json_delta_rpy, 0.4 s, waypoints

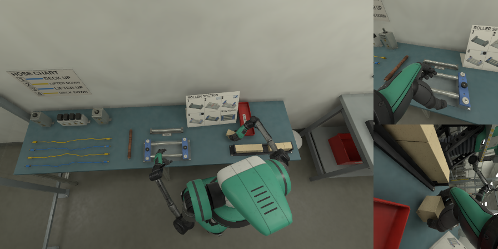R 424 -245 42, 34 47 -81, -82 58 -1, 44, tips 16 16 124, 21 76 125, 4 75 125, -12 74 122, -28 73 109. L 352 307 191, 18 -58 -79, -95 -31 1, 76, tips 15 -1 125, 21 -92 126, 4 -93 125, -12 -93 122, -28 -94 107. Base. Camera -20 280 1511, 40 -11 -91, -26 -97 1

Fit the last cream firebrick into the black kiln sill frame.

{"right": {"position": {"x": 0.1, "y": 0.0, "z": 2.7}, "grip": 0.31, "thumb": {"thumb_x": 1.1, "thumb_y": 29.0, "thumb_z": -6.9}, "index": {"index_x": -0.7, "index_y": -17.1, "index_z": -3.1}, "middle": {"middle_x": 0.5, "middle_y": -9.3, "middle_z": -2.1}, "ring": {"ring_x": 0.2, "ring_y": -6.1, "ring_z": -1.5}, "little": {"little_x": 0.0, "little_y": -2.7, "little_z": 0.0}}, "left": {"position": {"x": -0.2, "y": 0.0, "z": 0.1}, "grip": 0.80, "thumb": {"thumb_x": 0.1, "thumb_y": -0.4, "thumb_z": 0.2}, "index": {"index_x": 0.0, "index_y": -0.2, "index_z": 0.0}, "middle": {"middle_x": 0.0, "middle_y": 0.2, "middle_z": 0.0}, "ring": {"ring_x": 0.0, "ring_y": 0.4, "ring_z": 0.0}, "little": {"little_x": 0.0, "little_y": 0.1, "little_z": 0.2}}, "base": {"forward": 0.0, "left": -0.2, "turn_left": 0.0}}
